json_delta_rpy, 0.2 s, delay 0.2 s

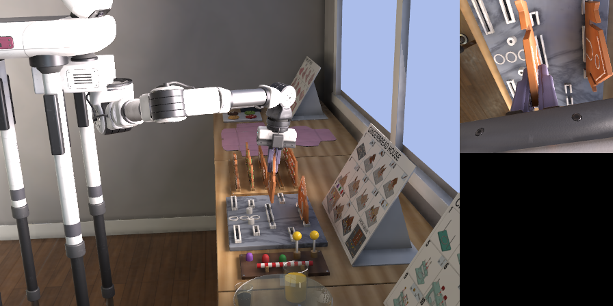R 718 -97 966, -13 0 -99, 99 2 -13, 7. Base. Camera 589 -1731 1529, 0 95 -30, 100 -1 -4

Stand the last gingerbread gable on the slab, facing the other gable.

{"arm": {"position": {"x": -0.4, "y": -2.6, "z": -15.0}, "grip": 0.04}}
